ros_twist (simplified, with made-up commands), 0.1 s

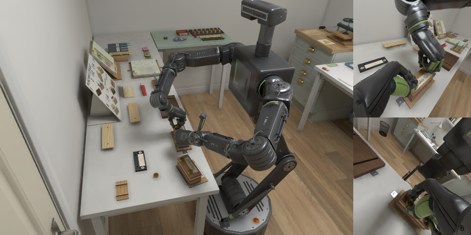R 399 -49 81, 0 0 -100, -97 -25 0, 16, tips 15 29 124, 24 60 125, 6 61 125, -10 40 64, -21 39 58. L 379 40 78, -28 -65 -71, -91 41 -2, 0, tips 16 -41 124, 24 -51 126, 6 -46 120, -10 -41 61, -22 -40 55. Base. Camera 636 999 927, -18 -78 -60, -98 21 1

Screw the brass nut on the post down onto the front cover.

right_twist: {linear: {x: 0.000, y: 0.000, z: 0.000}, angular: {x: 0.00, y: 0.00, z: 0.00}}
right_gripper: {position: 0.002}
right_thumb: {thumb_x: 0.000, thumb_y: 0.000, thumb_z: 0.000}
right_index: {index_x: 0.000, index_y: 0.000, index_z: 0.000}
right_middle: {middle_x: 0.000, middle_y: 0.000, middle_z: 0.000}
right_ring: {ring_x: 0.000, ring_y: 0.000, ring_z: -0.017}
right_little: {little_x: 0.000, little_y: 0.000, little_z: 0.000}
left_twist: {linear: {x: 0.000, y: 0.000, z: 0.000}, angular: {x: 0.00, y: 0.00, z: 0.00}}
left_gripper: {position: 0.000}
left_thumb: {thumb_x: 0.000, thumb_y: 0.000, thumb_z: 0.000}
left_index: {index_x: 0.000, index_y: 0.000, index_z: 0.000}
left_middle: {middle_x: 0.000, middle_y: 0.000, middle_z: 0.000}
left_ring: {ring_x: 0.000, ring_y: 0.000, ring_z: 0.000}
left_little: {little_x: 0.000, little_y: 0.000, little_z: 0.000}
cmd_vel: {linear: {x: 0.000, y: 0.000}, angular: {z: 0.00}}
